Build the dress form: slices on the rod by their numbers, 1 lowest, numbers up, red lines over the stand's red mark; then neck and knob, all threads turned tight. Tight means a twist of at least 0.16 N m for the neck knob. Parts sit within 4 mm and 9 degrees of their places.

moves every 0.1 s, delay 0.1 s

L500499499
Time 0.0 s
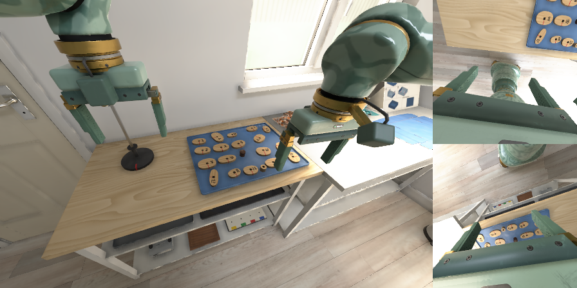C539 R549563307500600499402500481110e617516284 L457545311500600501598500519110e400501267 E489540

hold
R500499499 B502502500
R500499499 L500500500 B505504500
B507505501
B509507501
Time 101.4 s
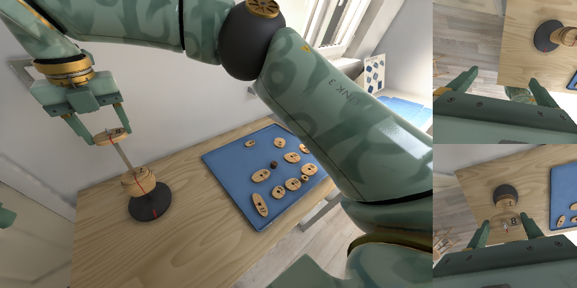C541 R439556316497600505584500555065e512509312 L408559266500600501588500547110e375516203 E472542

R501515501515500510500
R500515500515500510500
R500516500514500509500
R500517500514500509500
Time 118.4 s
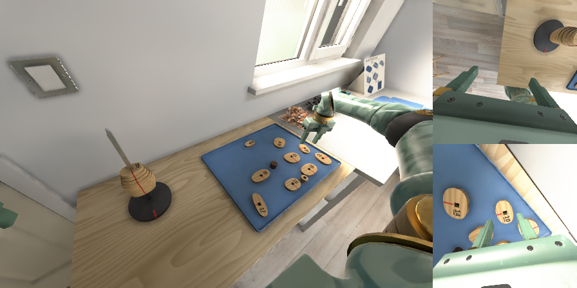C541 R611618384500600500600500503051e608548313 L408559266500600501588500547110e375516203 E472542

R499517501500499500500
R499522502
R500521501
R500516500
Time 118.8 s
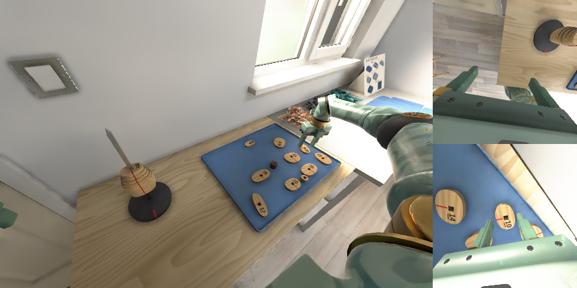C541 R611626384500600500600500504051e606550314 L408559266500600501588500547110e375516203 E472542

R500511499
R500506500
hold
hold
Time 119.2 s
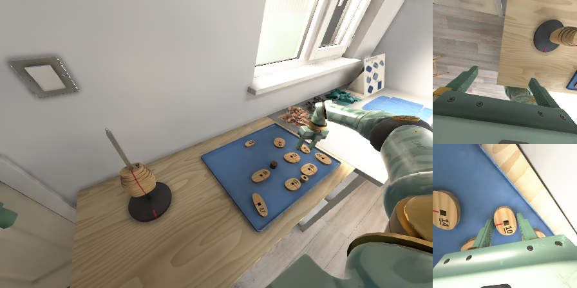C541 R611630384500600500600500504051e604553316 L408559266500600501588500547110e375516203 E472542

R501499499500500500490
hold
R500499500
R500499500
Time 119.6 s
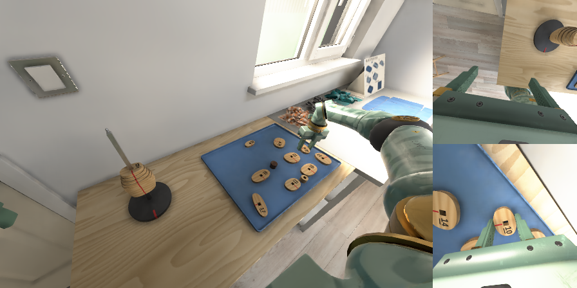C541 R611630384500600500600500504042e604553316 L408559266500600501588500547110e375516203 E472542

hold
hold
R500489499
R498476499
R489462496500497500500
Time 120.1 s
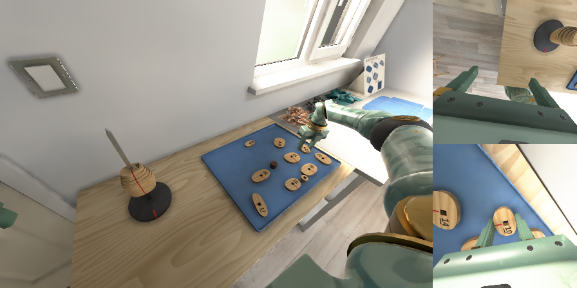C541 R611628384500600500600500504043e605552315 L408559266500600501588500547110e375516203 E472542

R479455492500494500500
R468453488500489500500
R459455486500486501500
R452458484499483501500
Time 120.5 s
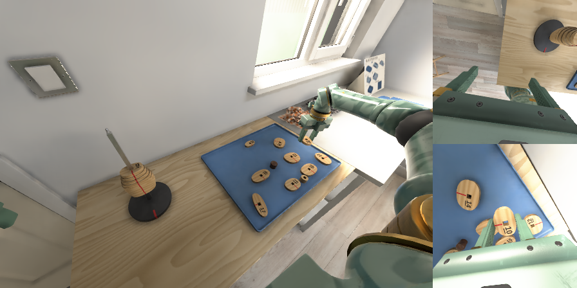C541 R603611382501600501599499513043e611545310 L408559266500600501588500547110e375516203 E472542

R450461483499482500500
R447464482499480500500
R446466481499478501500
R445468481499477501500e491490510
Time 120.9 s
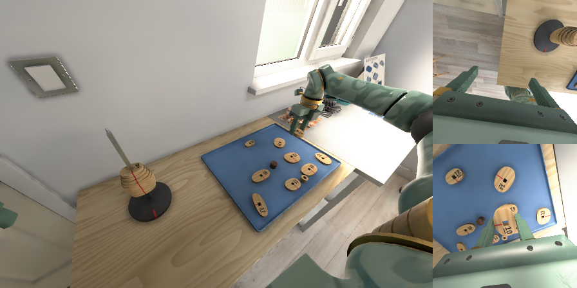C541 R582595375500600501593499538043e613541308 L408559266500600500588500547110e375516203 E472542

R444469481499476500500e486488514
R444470480499475500500
R443471480499474500500
R443472479499473501500
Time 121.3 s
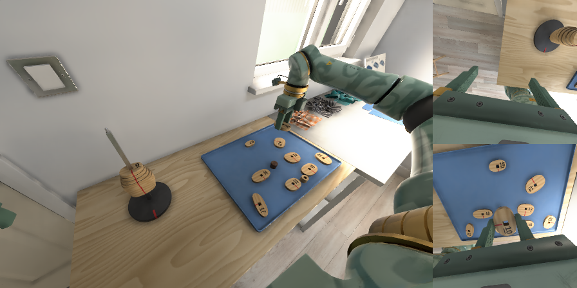C541 R560581366500600501575499567043e608537313 L408558266499600501588500547110e375516202 E472542

R442473479499473501500
R442474479500473500500
R442475479500473500500
R443476478499474500500
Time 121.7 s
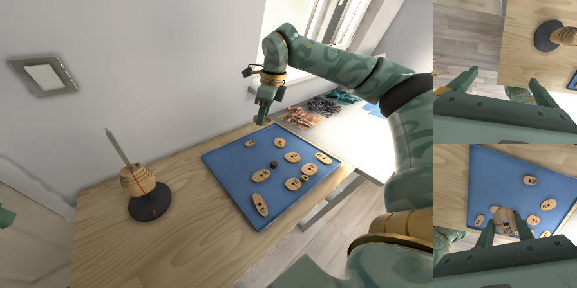C541 R536570358500600500544499590043e597531321 L408558266499600501588500547110e375516203 E472542

R443476478499474501500
R442477478500475501500
R442478478500475501500
R442479478500476500500
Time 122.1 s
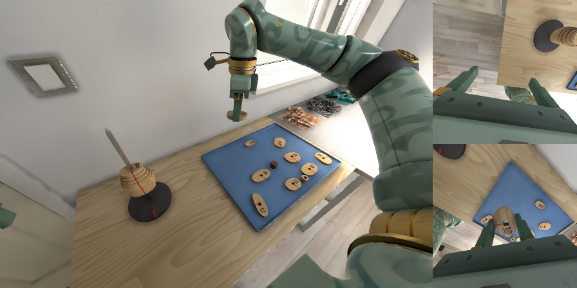C541 R512560349500600500507500600043e579523328 L408558266499600501588500547110e375516203 E472542

R442480477500477500500
R442481476500478501500
R442481476500480501500
R442482476500481501500
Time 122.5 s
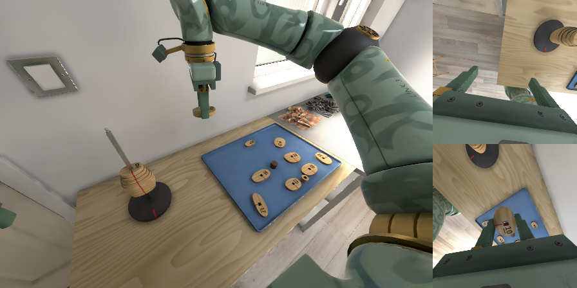C541 R488552339501600500474500596043e557515329 L408558266499600501588500547110e375516203 E472542

R442484475500483501500
R444486475500485501500
R449489476500488501500
R459493480500493501500
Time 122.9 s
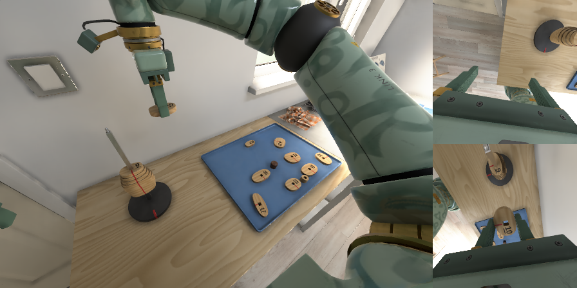C541 R464545329501600500450501587043e534508323 L408558266499600501588500547110e375516203 E472542

R470496485
R482498490
R490499494
hold
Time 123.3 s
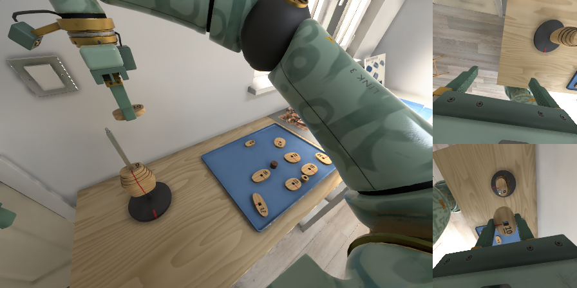C541 R450543322501600500445501583043e520506316 L408558266500600501588500547110e375516203 E472542

R499500499
R500500500
hold
hold
hold
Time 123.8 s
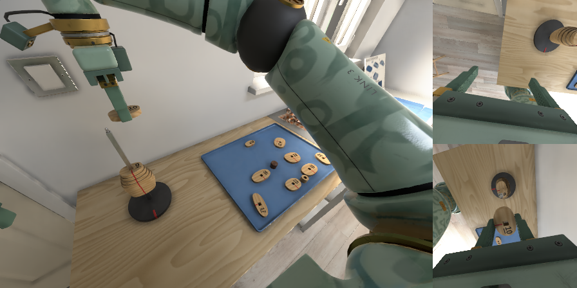C541 R449544322500600500445500584043e519506316 L408558266500600501588500547110e375516203 E472542

R492499494
R482499488
R476502484
R477505484
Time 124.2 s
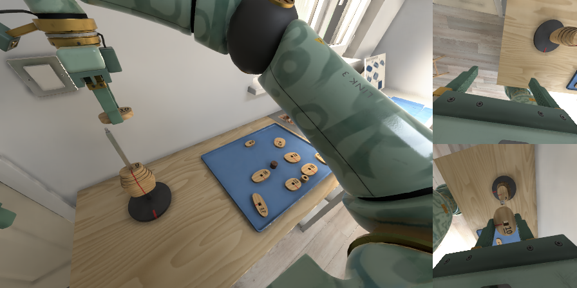C541 R444543319500600499445501584043e515506313 L408558266500600501588500547110e375516203 E472542

R486511490
R494516496
R499519499e501516510
R500519499500501501500
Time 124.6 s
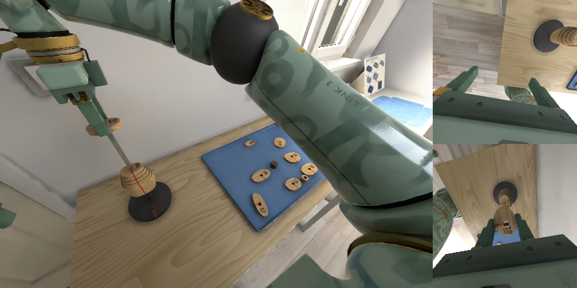C541 R439549315500600500445500584043e509509310 L408558266500600501588500547110e375516203 E472542

R500519500498501505500
R500519500495500509500
R500520500492499513500
R500519500490500515500
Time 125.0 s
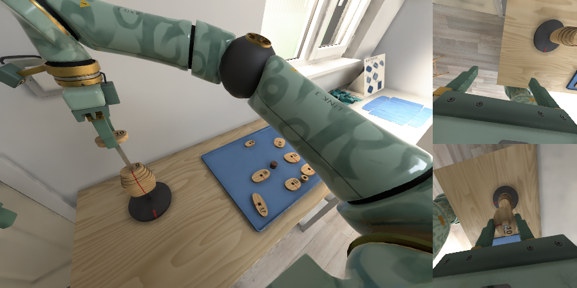C541 R439557315492600495446500584043e513518317 L408559266500600501588500547110e375516203 E472542

R500518499489500516500
R500518499489500515500
R500518499490500515500
R500520500492500513500
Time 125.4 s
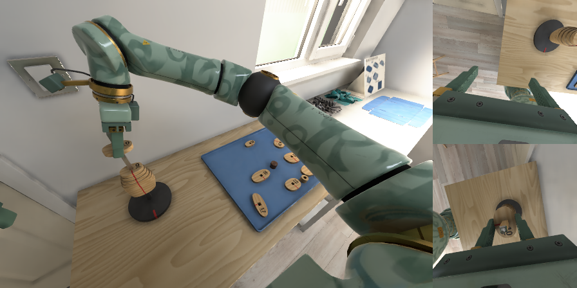C541 R438565314470593480446500584043e523533326 L408559266500600501588500547110e375516202 E472542

R500528500495500508500
R500534500
R500532500
R500524500500500500512
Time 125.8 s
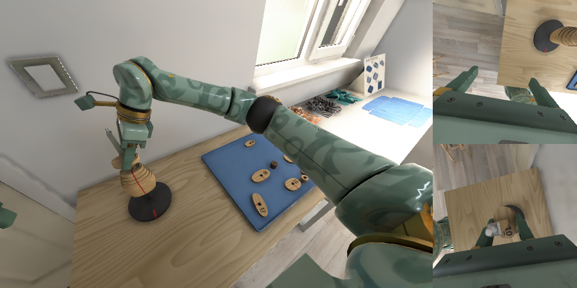C541 R438577314460588474446500584043e530547329 L408559266500600501588500547110e375516203 E472542

R500513500
hold
hold
hold
hold
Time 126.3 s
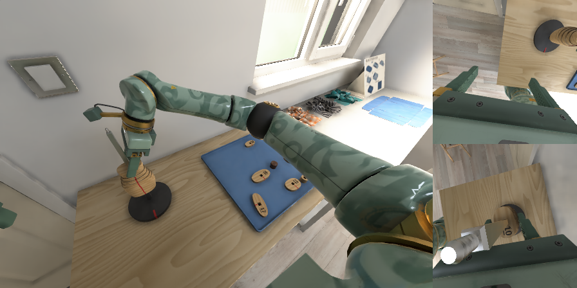C541 R438582314460588474446500584055e530551329 L408559266500600501588500547110e375516203 E472542

hold
R509493505
R520486512
R534480520
R545478525e538491509
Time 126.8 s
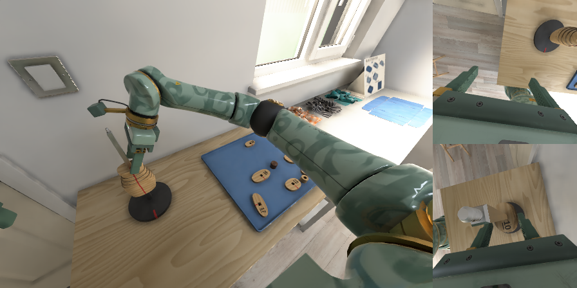C541 R442579317460588474446500584055e534549331 L408559266500600501588500547110e375516203 E472542

R555480527501500498500e546491508
R561485527502500497500
R564492524504500492500
R567497520507500487500
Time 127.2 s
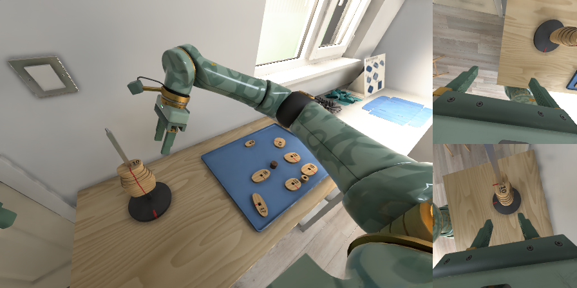C541 R463571328461589476446499584055e553545334 L408559266500600501588500547110e375516203 E472542

R568503516510500483500
R568507513511500482500
R568512510510501482500
R568516507509501483500
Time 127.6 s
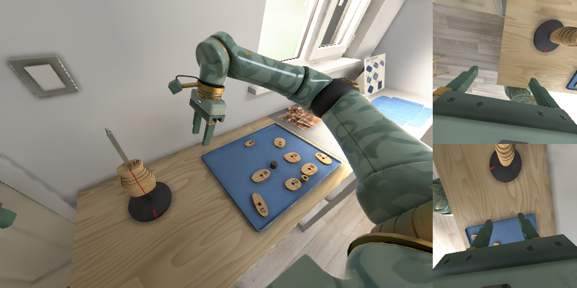C541 R491572335480597488446499584055e571537332 L408559266500600501588500547110e375516203 E472542

R568520504507501486500
R567523502505501491500
R566527499502501495500
R565530496
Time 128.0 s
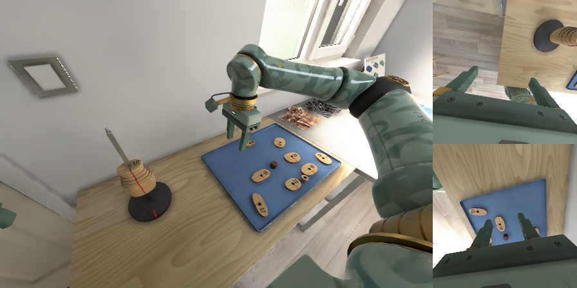C541 R519580338498600499447499585055e591536325 L408559266500600501588500547110e375516203 E472542

R563532494500501499500
R561533492500501499500
R560535490
R558537490500501499500
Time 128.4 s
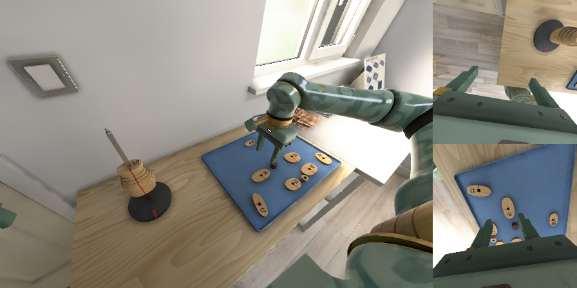C541 R545593336499600500448500586055e613541309 L408558266500600501588500547110e375516203 E472542

R555539490
R550538491
R539533494
R528525497
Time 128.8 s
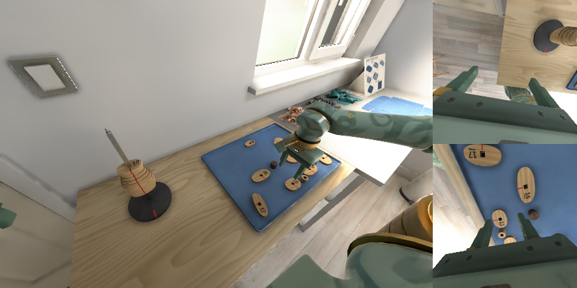C541 R567610332499600499449500586055e625541290 L408558266500600501588500547110e375516203 E472542

R518517499
R510510499
R504504500
hold
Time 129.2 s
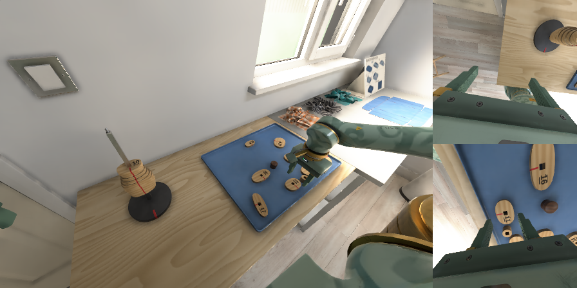C541 R576618331499600499449500586055e628541285 L408558266500600501588500547110e375516203 E472542

hold
hold
hold
R499508499
R498517499500501499500
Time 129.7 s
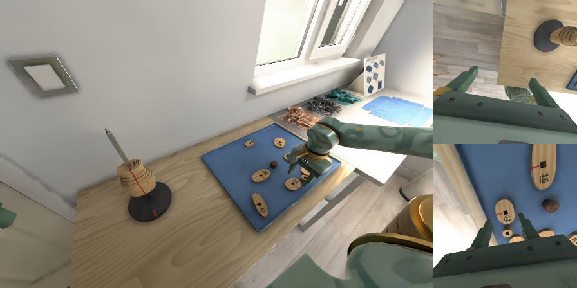C541 R576618331500600500449500586055e628541285 L408558266500600501588500547110e375516203 E472542

R498521500
R499520500
R500516499
R500511499
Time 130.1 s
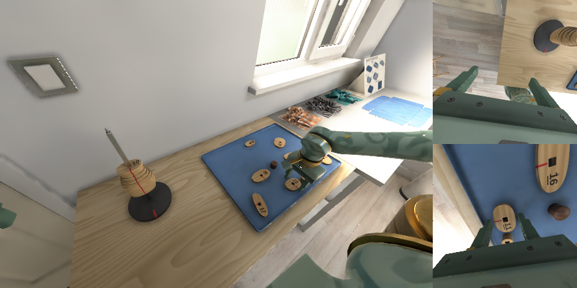C541 R576627331500600499450501587055e626542289 L408558266500600501588500547110e375516203 E472542

R500506500
hold
hold
R500499499501500500490
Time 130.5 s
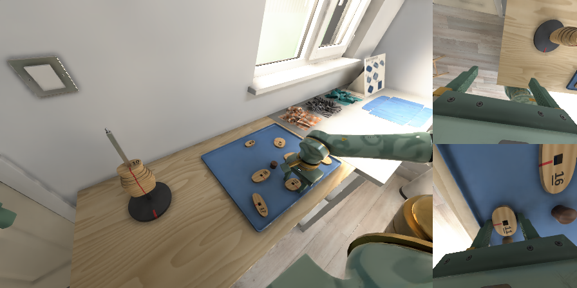C541 R576629331500600499450501587055e626542290 L408558266500600501588500547110e375516203 E472542

hold
hold
hold
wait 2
R500488500
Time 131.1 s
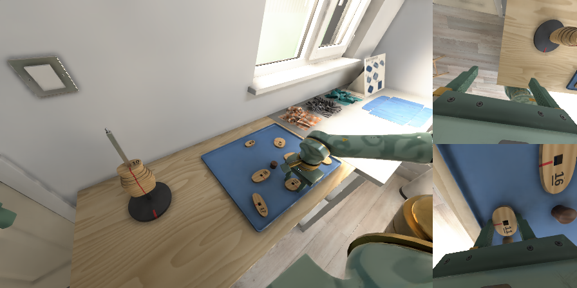C541 R576629331500600500450500587047e626542290 L408558266500600501588500547110e375516203 E472542

R498475500
R491461502
R482452504499500501500
R471448506
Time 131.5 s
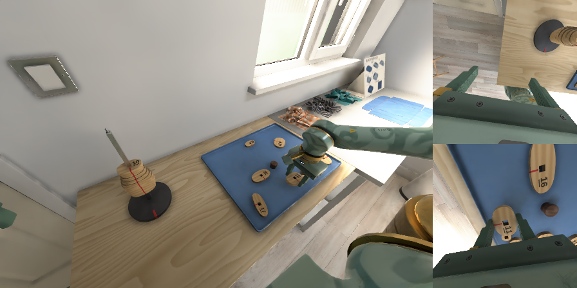C541 R573617331500600500450500587047e627541288 L408558266500600501588500547110e375516203 E472542

R461448507
R455451508500499500500
R451454508
R448458507e466496546
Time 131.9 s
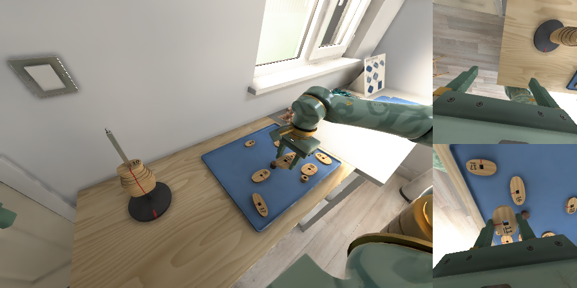C541 R557597335500600500449500586047e622541297 L408559266499600501588500547110e375516203 E472542

R446459506e461489545
R445460505500499500500e455486543
R444463503
R443465501500499501500
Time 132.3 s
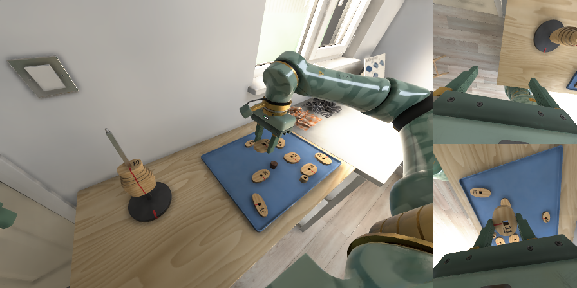C541 R535580337500600500448500586047e606538315 L408559266499600501588500547110e375516203 E472542

R443466500500499501500
R443467498500499500500
R442468496500499500500
R441470494500499501500
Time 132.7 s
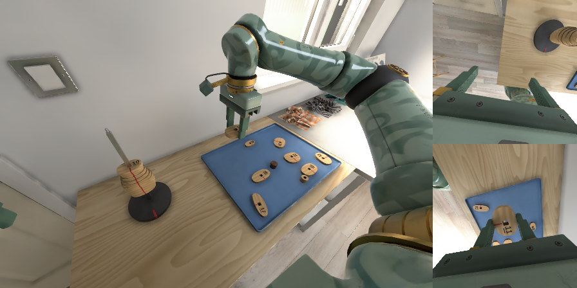C541 R511566337501600500448501585047e583530328 L408559266499600501588500547110e375516203 E472542

R441471493500498501500
R441473490
R441474489
R440476487
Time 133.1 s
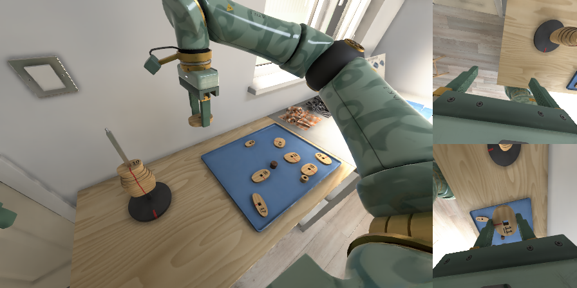C541 R486554334501600499446501584047e558521331 L408559266499600501588500547110e375516203 E472542

R440478485501499501500
R442482483
R447485482e448492479
R457490483
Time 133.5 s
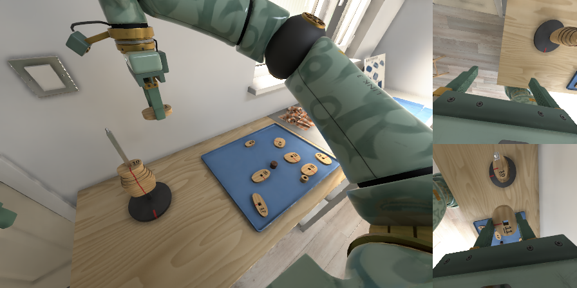C541 R462546327501600500445501584047e533512325 L408559266499600501588500547110e375516203 E472542

R468495486
R481498491
R490500494
R496500498
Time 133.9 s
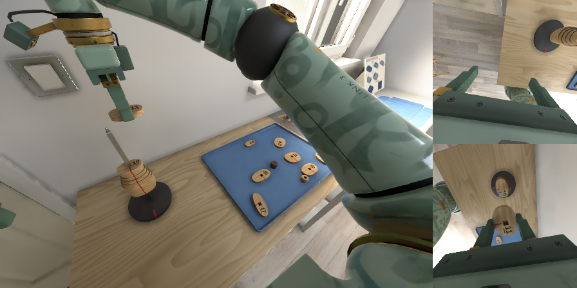C541 R450543322501600500445500584047e519510317 L408558266500600501588500547110e375516203 E472542

hold
hold
hold
hold
R492499494
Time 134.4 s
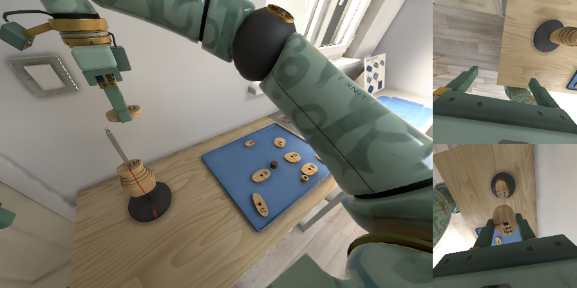C541 R449543322500600500445500584047e518510317 L408558266500600501588500547110e375516202 E472542

R483500488500499500500
R478502484
R479505485500499501500
R486510491
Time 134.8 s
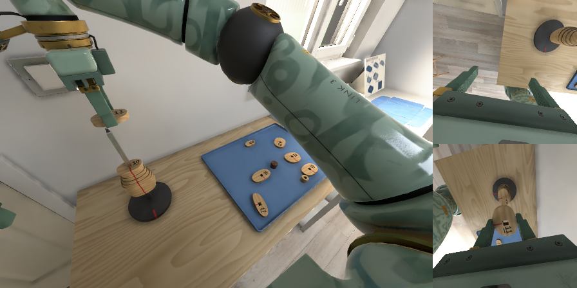C541 R442544317500600500445500583047e512510313 L408558266500600501588500547110e375516203 E472542

R494515496
R499518499500500500500
R501518500
R500519500498500504500
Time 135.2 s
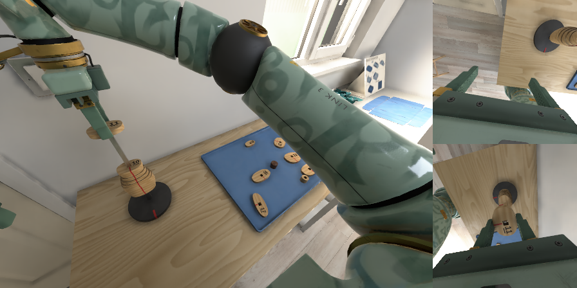C541 R439551315500600500444500583047e509514312 L408558266500600501588500547110e375516202 E472542

R500519500495500508500
R500519500492500511500
R500518499491500513500e520538522
R500518499490500515500
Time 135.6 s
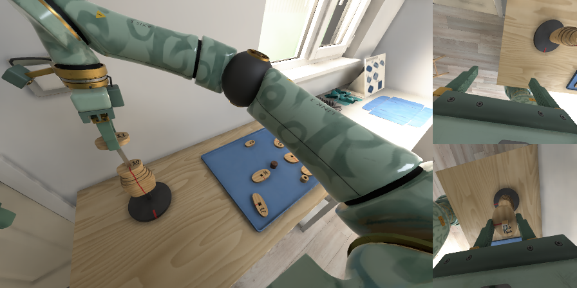C541 R439559315488599492444500583047e514523320 L408558266500600501588500547110e375516202 E472542

R500517499490500516500
R500517499490500515500
R500518499491500514500
R500524500493499509500
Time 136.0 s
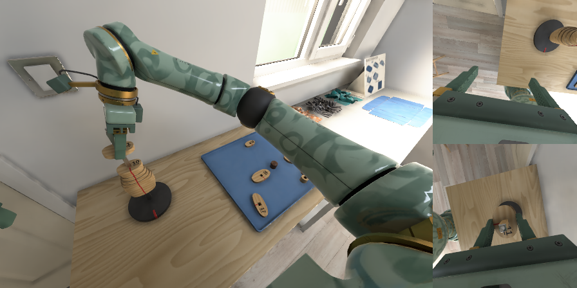C541 R439566315466591478445500583047e523541327 L408558266500600501588500547110e375516203 E472542

R500529500497499504500
R500527500499500501500
R500522500500500500512
R500512500
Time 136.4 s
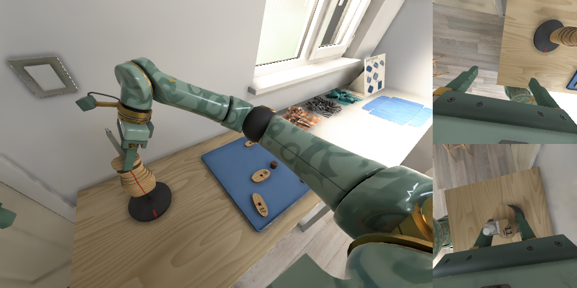C541 R439577314460588473444500583047e528553328 L408558266500600501588500547110e375516203 E472542

hold
hold
R501499499
hold
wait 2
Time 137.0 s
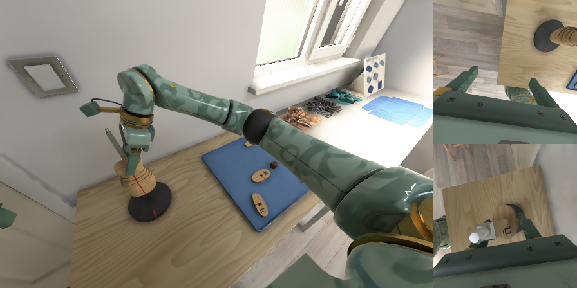C541 R439579314461588473444500583059e528555328 L408558266500600501588500547110e375516203 E472542

R508493505
R518486511
R532480519e526493509
R542478525500500500521
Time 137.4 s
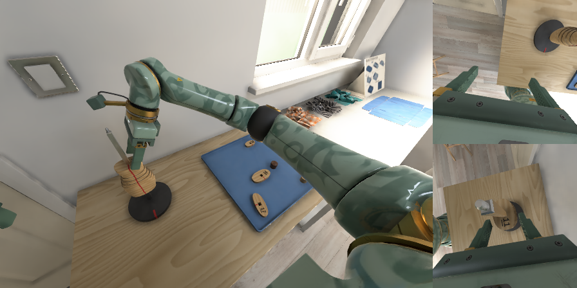C541 R444575318461588474444500583059e531553329 L408558266500600501588500547110e375516203 E472542

R551479529
R556483529501500498500
R560488527504500493500
R562491526507501489500
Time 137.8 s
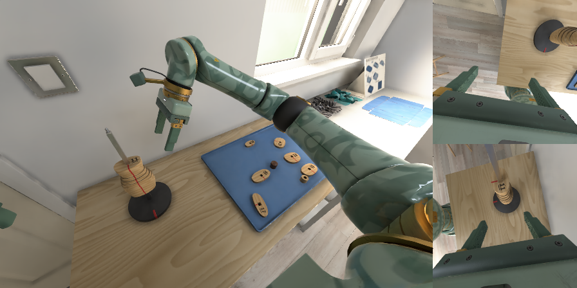C541 R465568330462589475445500583080e548549333 L408559266500600501588500547110e375516202 E472542

R564495524509502485500
R565499522510502482500e538475496
R565502521511502481500e535478494
R565505520510503482500
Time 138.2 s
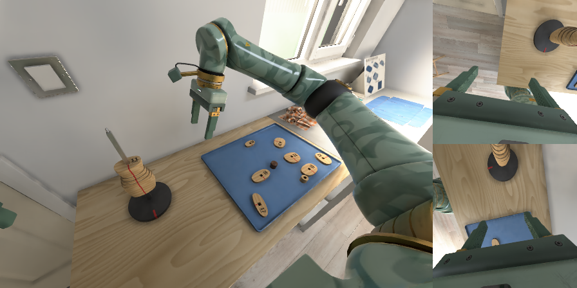C541 R491567340481598489447500585080e566539333 L408559266500600501588500547110e375516203 E472542

R565508518508503486500
R566510517505503490500
R566513516503503494500
R565515515501504497500
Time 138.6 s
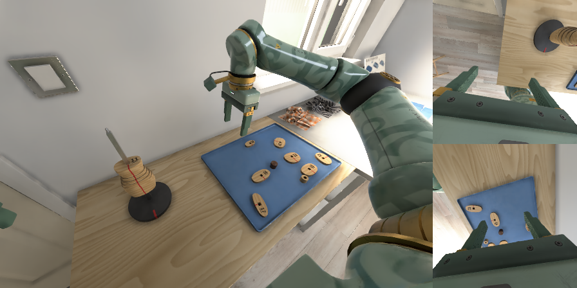C541 R518570348498600499450500587080e583534328 L408559266500600501588500547110e375516203 E472542

R565517513500504498500
R564518512500504499500
R564520511500504499500
R564521511500504499500
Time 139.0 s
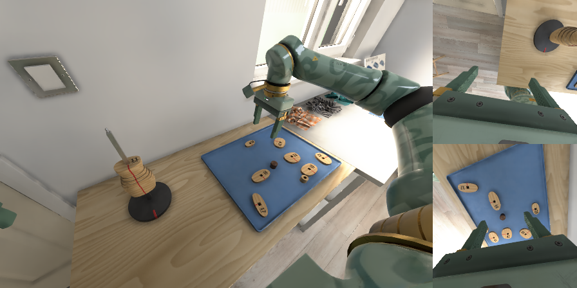C541 R545578353499600500455500589080e603537318 L408559266500600501588500547110e375516203 E472542

R563522511500503499500
R562524510500503499500
R561525509500504499500
R561526509501504500500
